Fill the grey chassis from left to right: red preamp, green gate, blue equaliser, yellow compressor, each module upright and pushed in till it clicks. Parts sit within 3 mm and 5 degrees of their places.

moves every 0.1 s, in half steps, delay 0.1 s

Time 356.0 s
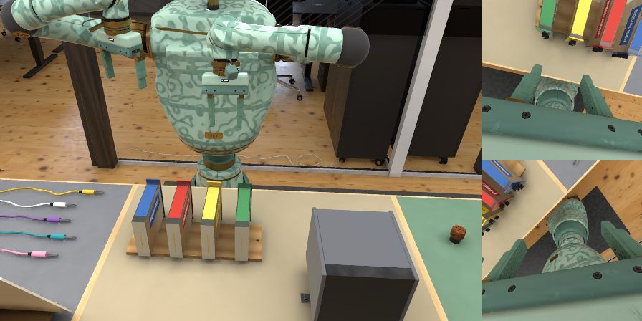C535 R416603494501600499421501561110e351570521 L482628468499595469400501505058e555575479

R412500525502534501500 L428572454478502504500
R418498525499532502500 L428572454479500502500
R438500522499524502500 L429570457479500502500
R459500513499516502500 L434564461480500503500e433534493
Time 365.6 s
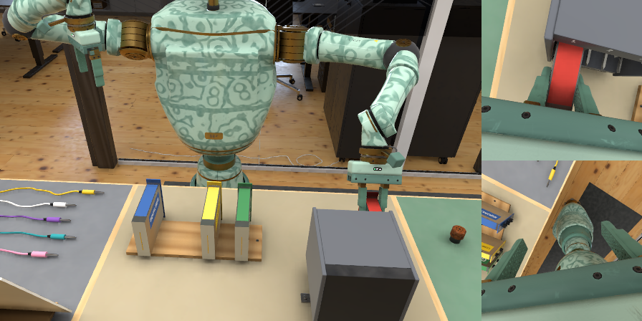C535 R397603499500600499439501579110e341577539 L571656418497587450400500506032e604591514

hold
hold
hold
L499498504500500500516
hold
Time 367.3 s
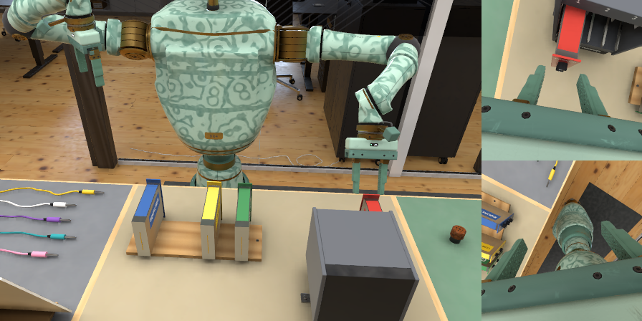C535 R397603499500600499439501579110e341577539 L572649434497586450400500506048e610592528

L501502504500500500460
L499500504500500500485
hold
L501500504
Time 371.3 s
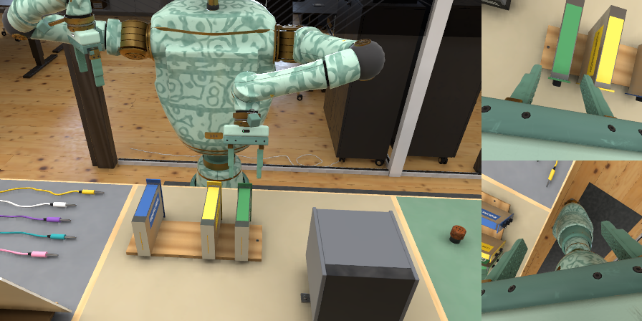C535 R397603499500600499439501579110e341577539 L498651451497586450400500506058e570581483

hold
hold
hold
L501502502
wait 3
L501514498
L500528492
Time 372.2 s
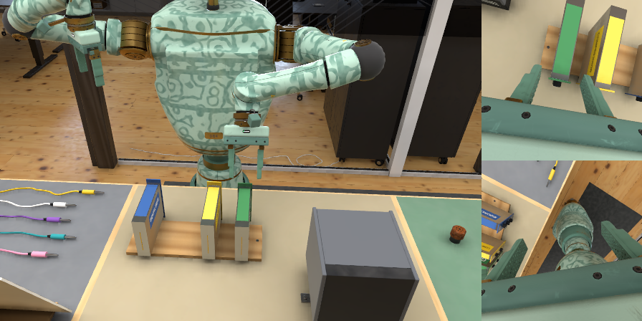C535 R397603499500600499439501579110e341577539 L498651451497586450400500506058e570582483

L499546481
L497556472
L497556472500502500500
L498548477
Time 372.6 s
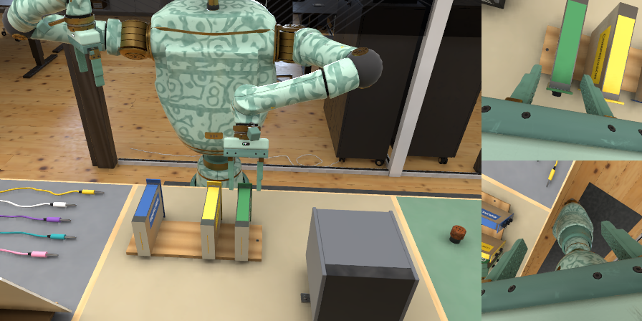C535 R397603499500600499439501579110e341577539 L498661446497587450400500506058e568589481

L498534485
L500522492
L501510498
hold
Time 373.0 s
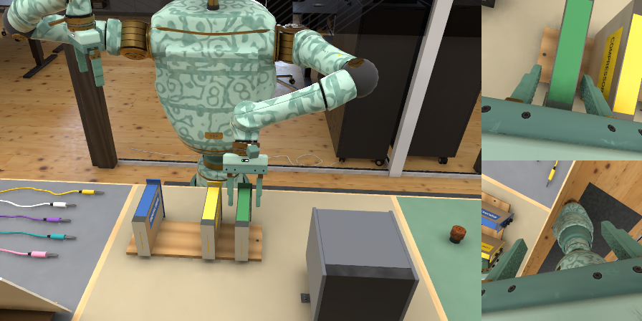C535 R397603499500600499439501579110e341577539 L498667442497587450400500507058e567592481

hold
L499500504500500500460
L499502504500500500460
L499502504500500500460
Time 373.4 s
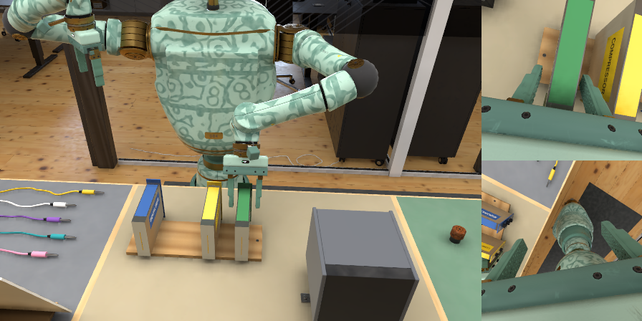C535 R397603499500600499439501579110e341577539 L498667442497587450400500507031e567592481

hold
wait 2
L503486505
L507468504
L531450507
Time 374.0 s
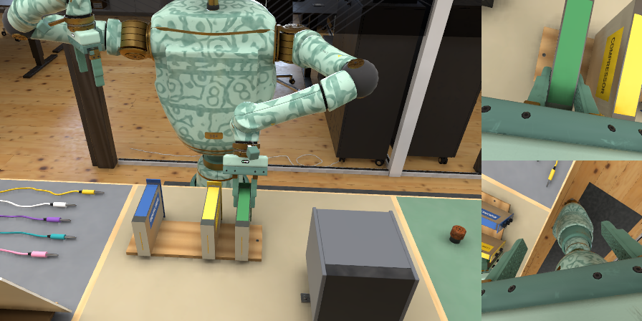C535 R397603499500600499439501579110e341577539 L498666442497587451400500507032e568590481

L561446513496500501500
L585458516494500500500
L598476513494500500500
L604492513494500500500
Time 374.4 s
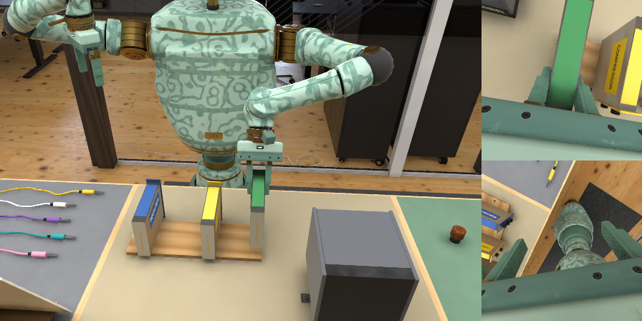C535 R397603499500600499439501579110e341577539 L511656444496586449400500507032e584586492

L606498514494498500500
L604500515494498498500
L604500513494500498500
L605502511494500500500
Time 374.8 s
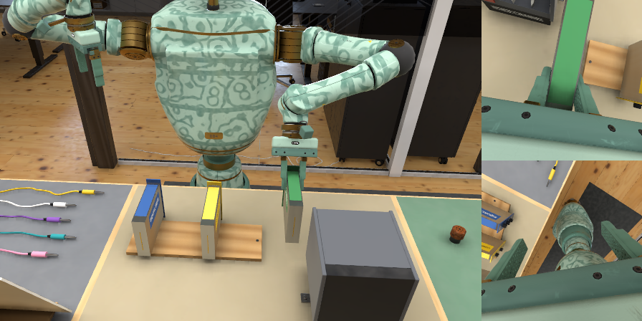C535 R397603499500600499439501579110e341577539 L533656446496584446400500507032e602589511

L604504509494498500500
L600504506492498500500
L591504503
L570504501496498499500
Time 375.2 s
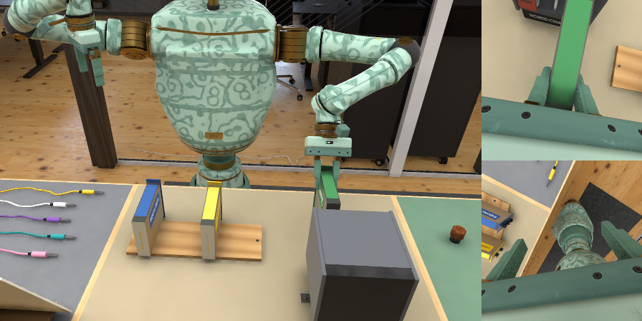C535 R397603499500600499439501579110e341577539 L555657447496582442400500507032e611594532

L546502500
L522502502
hold
hold
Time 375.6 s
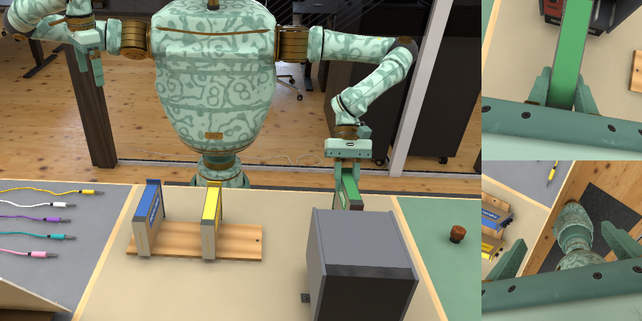C535 R397603499500600499439501579110e341577539 L563658447497581442400500506032e613596536

hold
hold
L498496487498502501500
L496496470
L498496464
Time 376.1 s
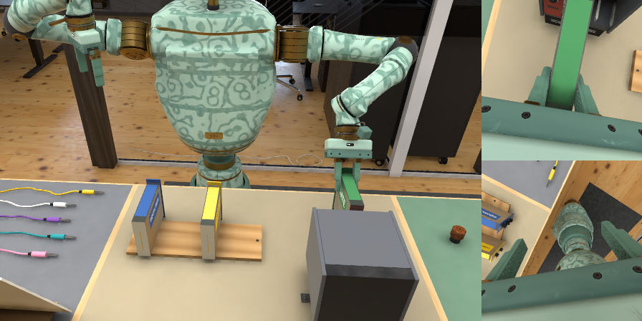C535 R397603499500600499439501579110e341577539 L563657445496581442400500507032e612595533

L497498472e482484445
L498502485
L500506494
L502504494502500501500
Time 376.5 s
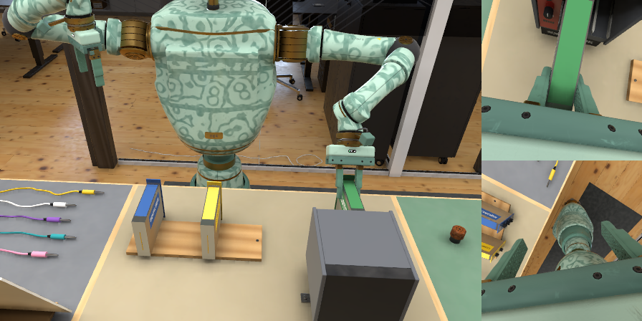C535 R397603499500600499439501579110e341577539 L562658439496581442400500507032e610593529

L499494487506500500500
L498490477509500498500
L498490464509500498500
L497490458508500500500
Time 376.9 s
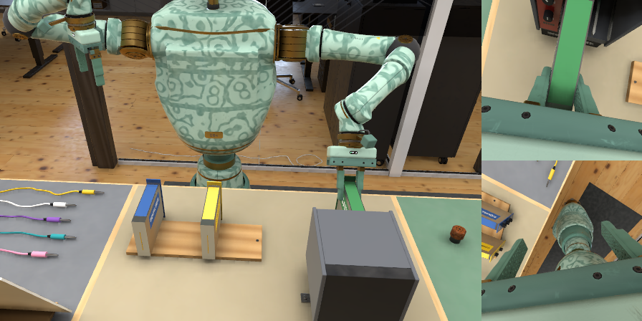C535 R397603499500600499439501579110e341577539 L562657435496584446400500507032e608591523

L497490451506500500500
L496492447
L496494449
L497494460
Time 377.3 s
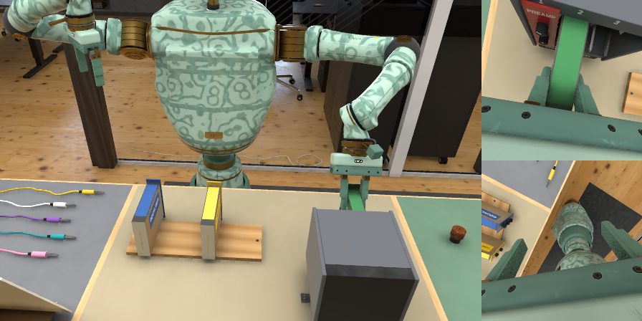C535 R397603499500600499439501579110e341577539 L562656424496587450400500507032e603588513

L499494475
L499494489
hold
hold
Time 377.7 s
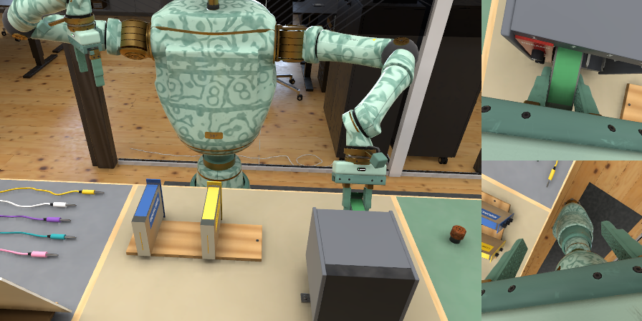C535 R397603499500600499439501579110e341577539 L561655418497587450400500507032e601588510

hold
L499498504499500502516
hold
L500498506498500499500
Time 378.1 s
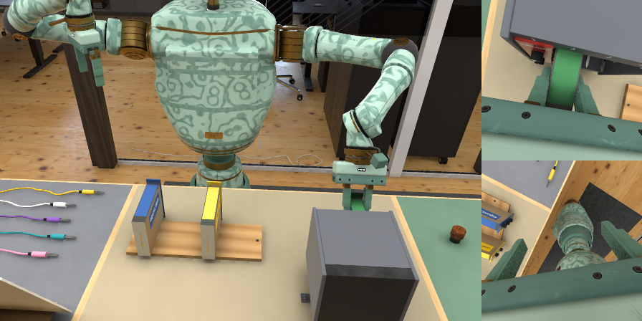C535 R397603499500600499439501579110e341577539 L561655418496587450400499507048e601588509

hold
L504496524
L504482559
L506472581e523492536
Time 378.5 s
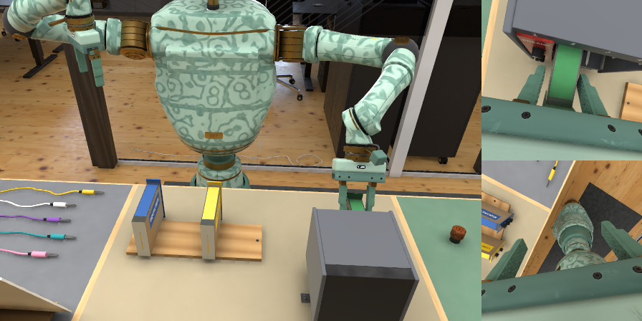C535 R397603499500600499439500579110e341577539 L562653423496586450400500507048e604588514

L506472581
L504482559
L502494530
hold
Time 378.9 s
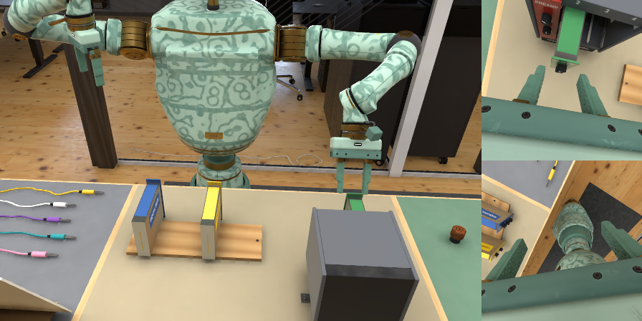C535 R397603499500600499439501579110e341577539 L562649434496586449400500507048e608588523

hold
L501502504500500500460
L501502504500500500460
L501502504500500500460
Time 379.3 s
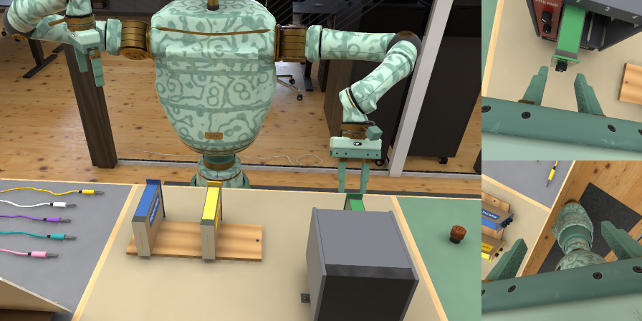C535 R397603499500600499439501579110e341577539 L562649434496586450400500507009e608588523

L501500504
hold
hold
L500500494
L499500475
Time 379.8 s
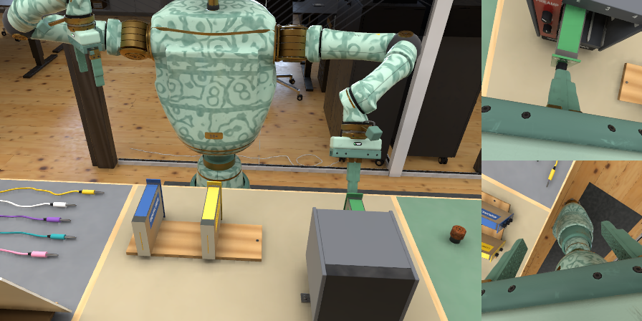C535 R397603499500600499439501579110e341577539 L562649434496586450400500507000e608588523

L497500453
L495500438
L493500436
L496498443
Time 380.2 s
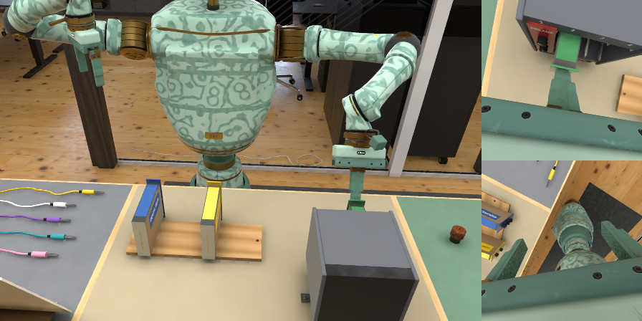C535 R397603499500600499439501579110e341577539 L562649421496587450400500507000e603586513

L497498453
L497500468
L498500479
L499500483
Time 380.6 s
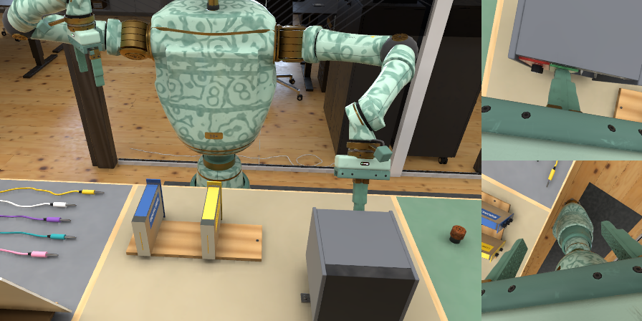C535 R397603499500600499439501579110e341577539 L561649414496587451400500507000e599585507

L499498481
hold
hold
hold
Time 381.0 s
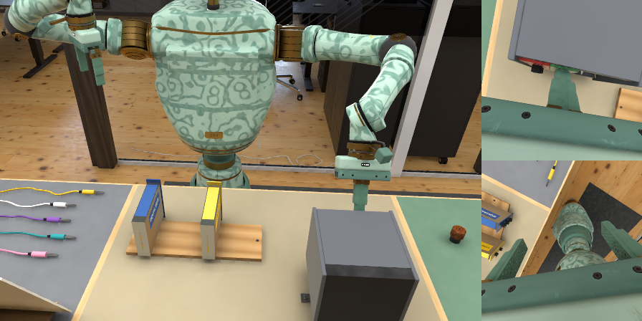C535 R397603500500600499439501579110e341577539 L561649414496588452400500507000e598585506

hold
L482498499
L460498516494500498540
L433502537496500499540
L413502558498500499540
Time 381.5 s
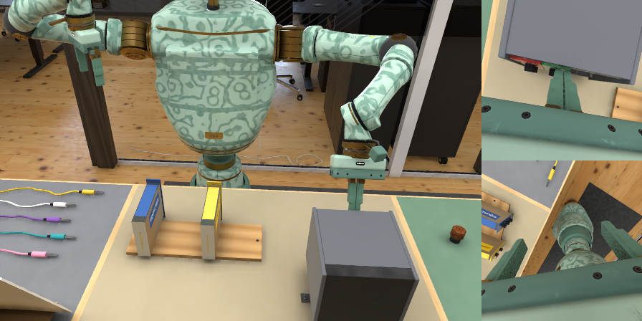C535 R397603499500600499439500579110e341577539 L555649415497587450400500507030e598584505

L401500561498500499518e462486458
L397502554
L394504545
L391504540
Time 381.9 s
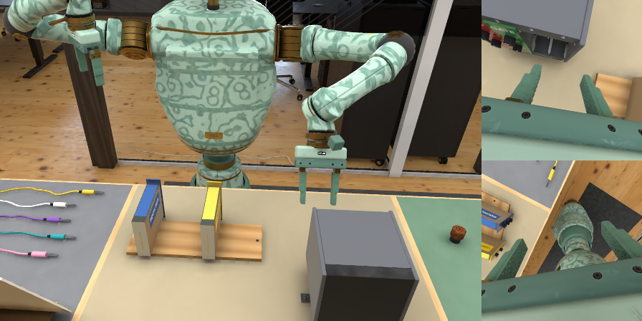C535 R397603499500600499439501579110e341577539 L534649426497586449400501507058e591581499

L391502540
L391502540
L391502540
L392502538
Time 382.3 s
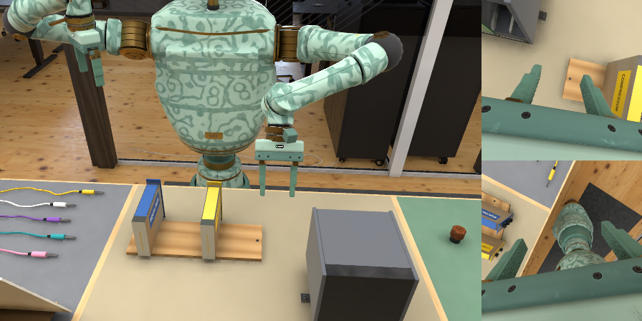C535 R397603499500600499439501579110e341577539 L511649433497586450400500507058e576578487

L392502538
L392502538
L391502540
L392502538
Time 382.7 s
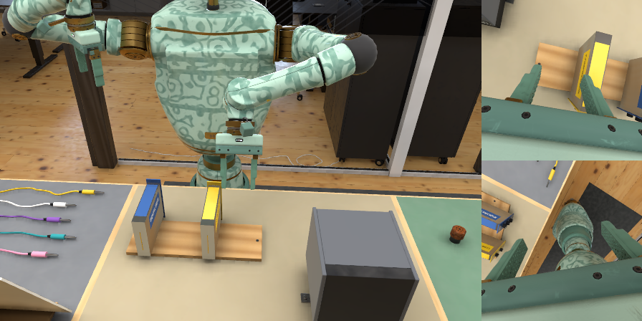C535 R397603499500600499439500579110e341577539 L488650441497586450400500507058e556576479

L392502538
L392502538
L391502540
L391502540499502502500
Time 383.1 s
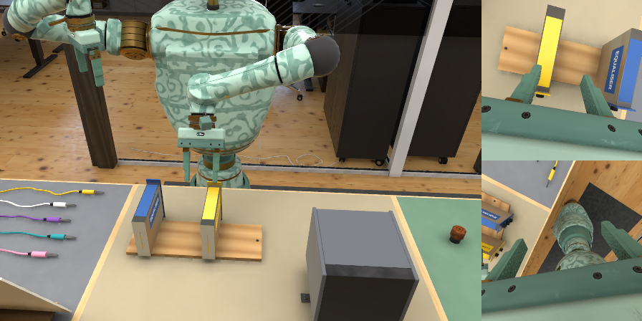C535 R397603499500600499439500579110e341577539 L465650448497587450400500507058e532577476

L393502538
L401502534e407532513
L424500526
L451500519
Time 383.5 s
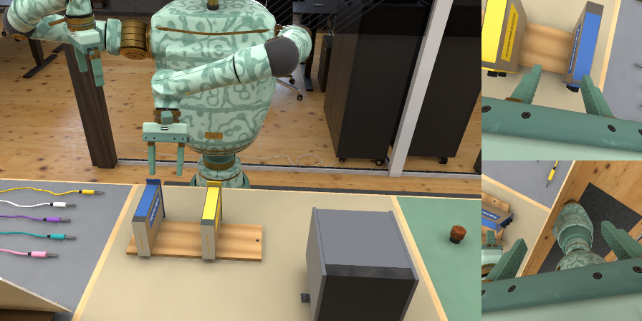C535 R396603499500600499439501579110e341577539 L443650455496587450400500507058e513579479

L478500510
hold
hold
hold
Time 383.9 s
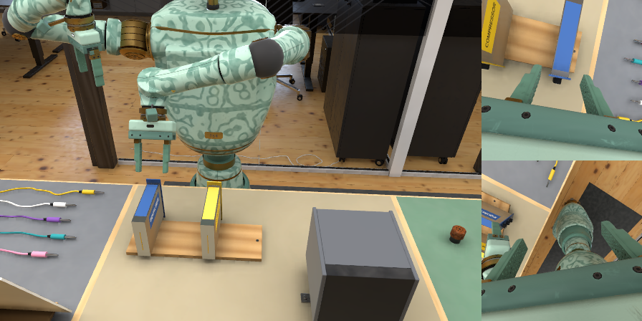C535 R397603499500600499439501579110e341577539 L438650456496586450400500507058e510580480

hold
L499514496
L498528485
L499546475
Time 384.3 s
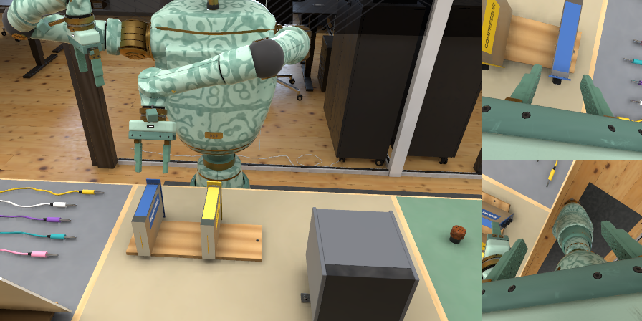C535 R397603499500600499439501579110e341577539 L438652455496586450400500507058e510582480

L498556470
L498558470
L499550475500500500500
L501536484
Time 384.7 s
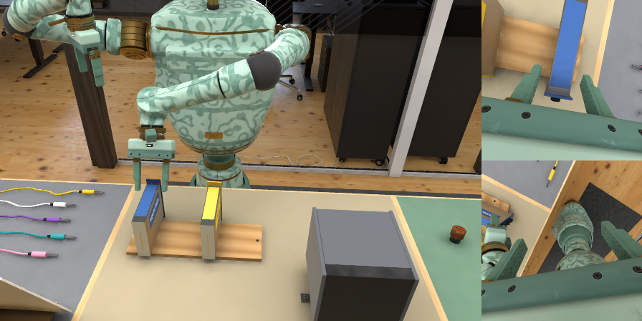C535 R397603499500600499439501579110e341577539 L438663448496587450400500507058e508590479

L501522490
L501510498
hold
hold
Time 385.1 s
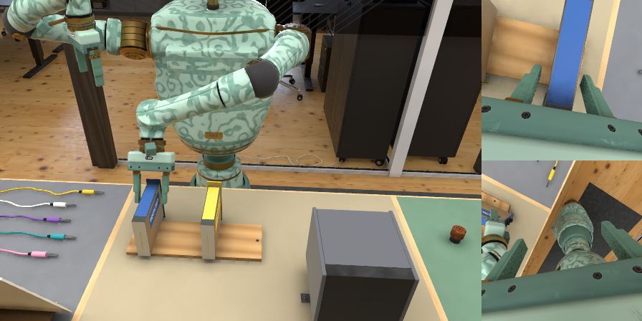C535 R397603499500600499439501579110e341577539 L437667446496587450400500507058e508592479

L501500502500500500460
L501500502500500500460
L501500504500500500460
L501500504500500500490
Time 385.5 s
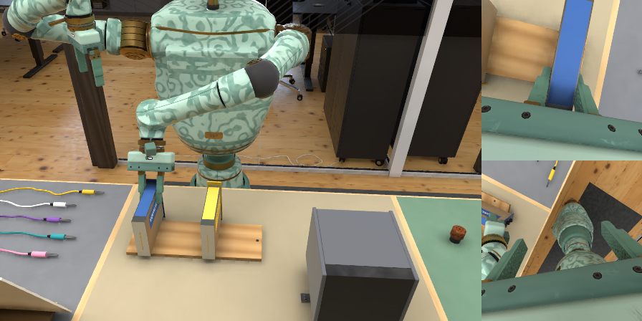C535 R397603499500600499439501579110e341577539 L437667446496587450400500507032e508592479

L501500504500500500490
L501500504500500500490
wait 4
L501480504
L501456504
L501422504498500499500e511470499
L503396505
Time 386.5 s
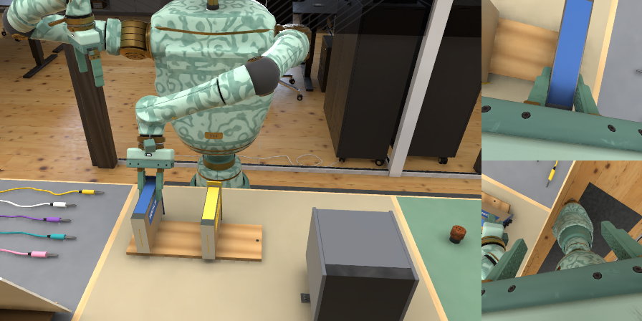C535 R396603499500600499439501579110e341577539 L437661446497587451400500507032e509587479

L513386506496500501500
L526388505
L552402507496500501500
L577420505496500501500
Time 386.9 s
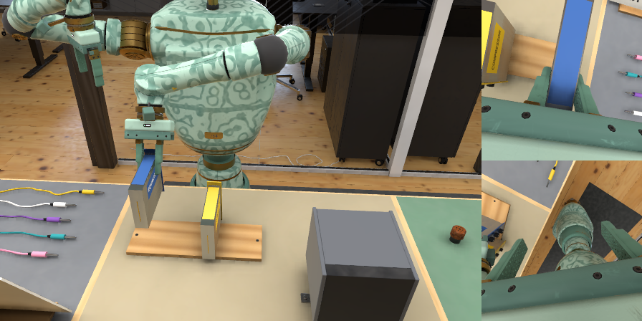C535 R396603499500600499439501579110e341577539 L441639446496586449400500507032e517572480

L598448507
L609472506496498499500e607490491
L615488506
L617496506496500499500
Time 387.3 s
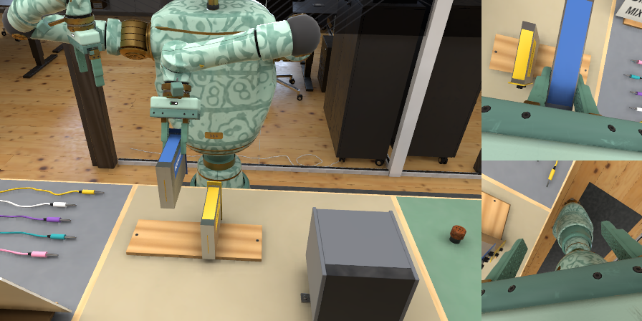C535 R397603499500600499439501579110e341577539 L462629447496585447400500507032e538565480

L616498508
L616500508496498499500
L616500508496498499500
L616500508
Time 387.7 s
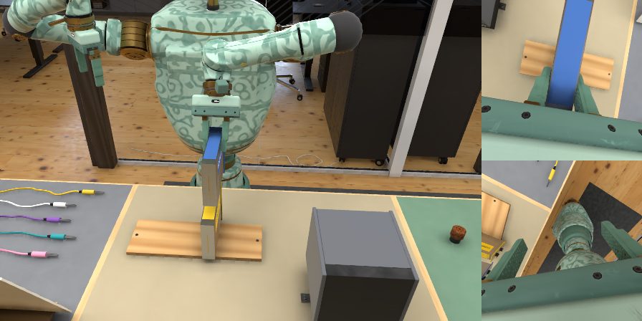C535 R397603499500600499439501579110e341577539 L486629448496584446400500507032e562565485

L615504506496500501500
L615510506
L613520505
L609530504496498499500
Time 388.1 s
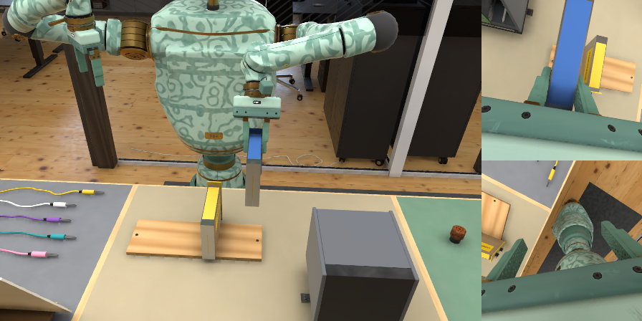C535 R397603499500600499439501579110e341577539 L510631449495583445400500508032e585569497

L605542503
L601550502
L598558499496500499500
L592564499
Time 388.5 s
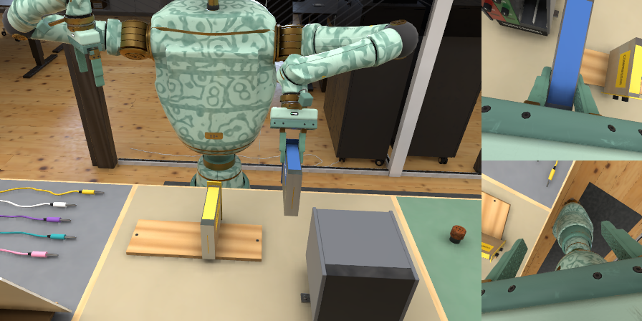C535 R397603499500600499439501579110e341577539 L532640448496582443400500508032e602581513

L587566500496498499500
L582562498
L565550500
L543532502
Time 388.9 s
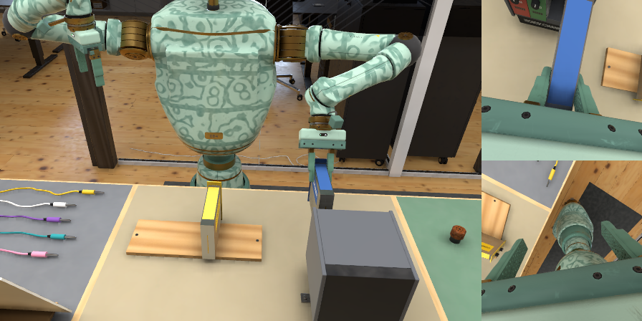C535 R397603499500600499439501579110e341577539 L549654447496581442400500507032e609591526

L520514504
L507502504
L501498504498500501500
hold
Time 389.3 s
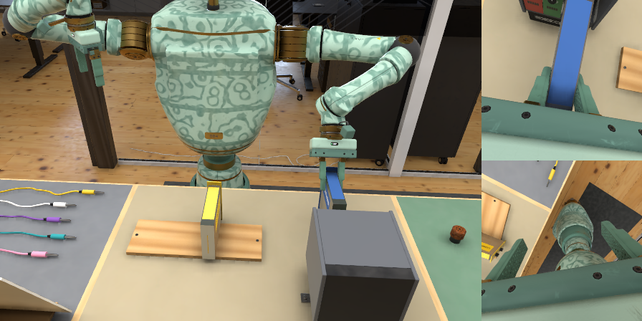C535 R397603499500600499439501579110e341577539 L553657447496581442400500507032e610592528

hold
L498496487496500499500
L496496470
L495498465
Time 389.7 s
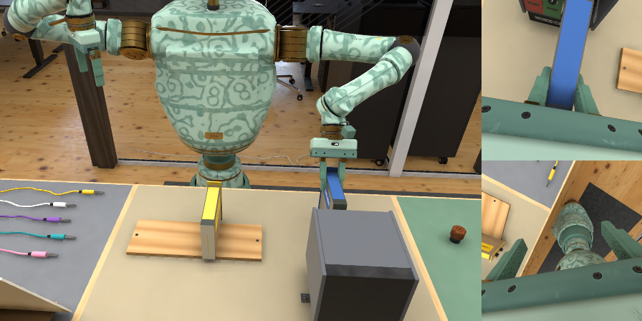C535 R397603499500600499439501579110e341577539 L553657445496581441400500507032e609592525

L497498472
L500502485
L502506494
L500502494502500501500
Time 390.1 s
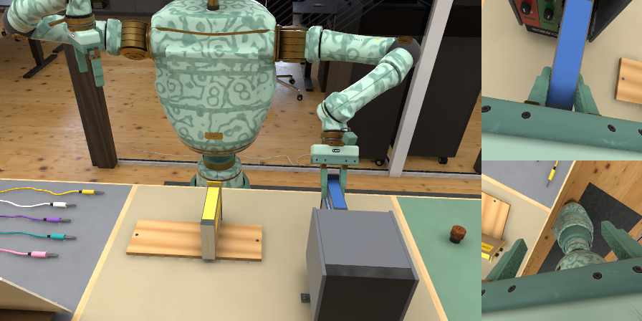C535 R397603499500600499439501579110e341577539 L553658439496581441400500507032e608591521

L499494489506500500500
L499490481511500499500
L497488472511500499500
L497488458508500500500
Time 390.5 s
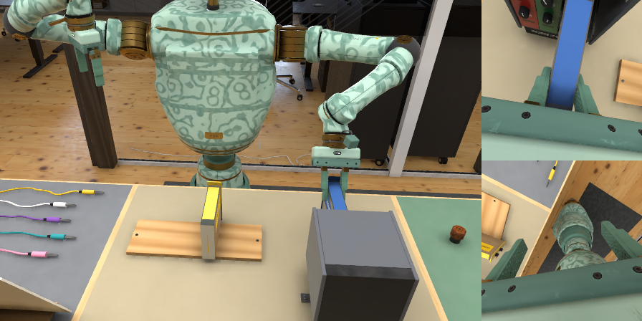C535 R397603499500600499439501579110e341577539 L553657435496584446400500507032e605588516

L496490449504500499500
L495492445502500501500
L496492449e456488442
L496494462e462492452
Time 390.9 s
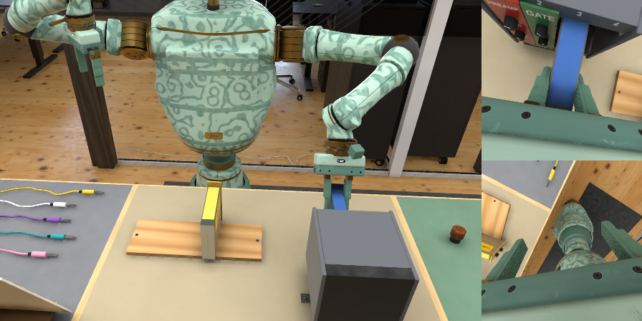C535 R397603499500600499439501579110e341577539 L552656424497587451400500507032e599585507

L499494475e468502460
L499496489
hold
hold
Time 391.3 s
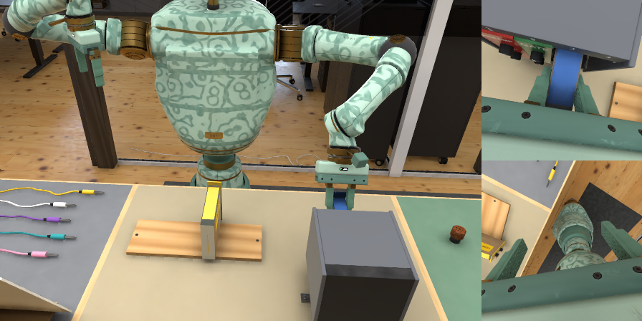C535 R397603499500600499439501579110e341577539 L552656418496587450400500507032e597585505

hold
L501498504498500499516
hold
hold
hold
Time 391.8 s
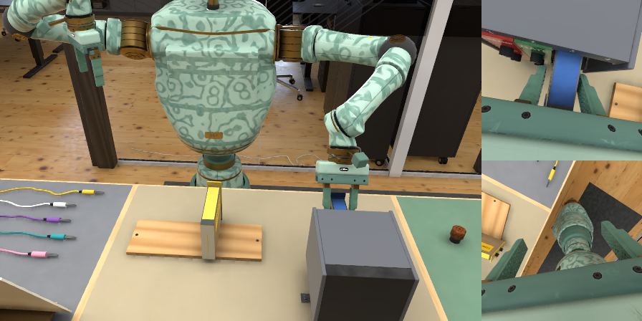C535 R397603499500600499439501579110e341577539 L552655418496586450400500507048e597585505

L501494525
L504482559
L506472581
L508474581
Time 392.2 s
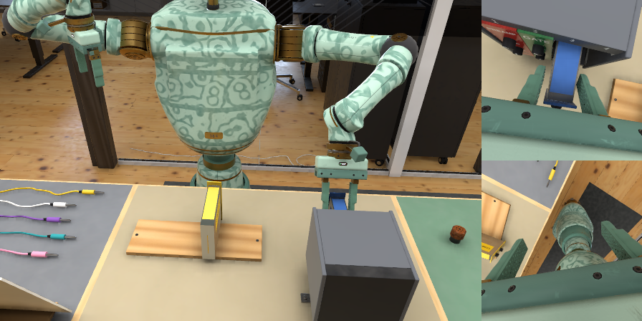C535 R397603499500600499439501579110e341577539 L552652425496586449400500507048e602585512

L506482560
L502494530
hold
hold
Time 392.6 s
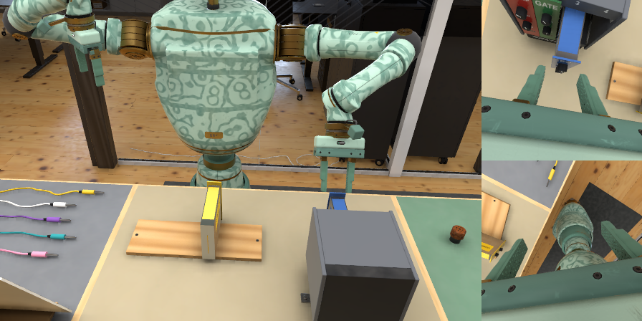C535 R397603499500600499439501579110e341577539 L552649435496586449400500507048e605585517

L501502504501500498460
L501502504501500498460
L501500504500500500460
hold
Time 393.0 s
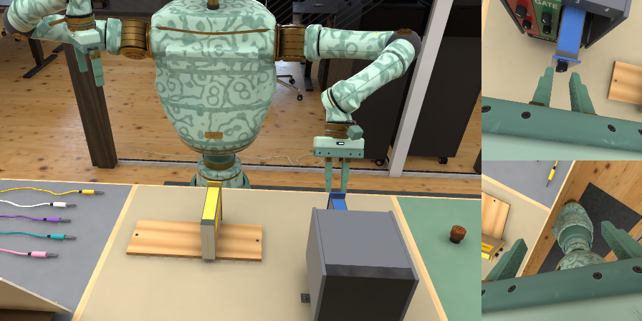C535 R397603499500600499439501579110e341577539 L552649435497586449400501507000e605585517

hold
hold
L500502494
L499502473
